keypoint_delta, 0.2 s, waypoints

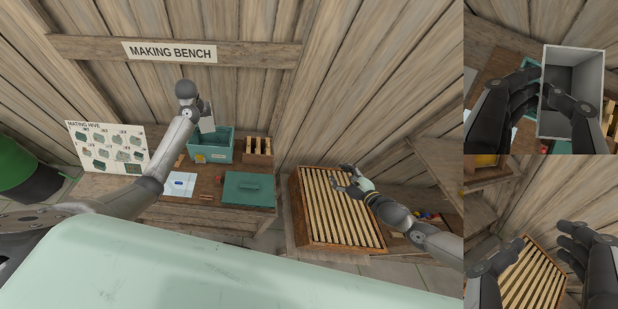R 481 616 335, -13 46 88, 67 -61 42, 43, tips 0 -31 145, 23 30 146, 0 30 146, -23 30 146. L -171 490 597, -8 84 54, 98 -4 21, 0, tips 0 8 144, 23 -6 146, 0 -7 146, -23 -7 146. Base. Head 12 54. Camera 804, 0 81 58, 100 0 0

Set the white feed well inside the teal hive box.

R500500500497503498503497502t500499500i500500500m500500500r500500500 L522505494515502497514501503t500473483i500514493m500514493r500514493
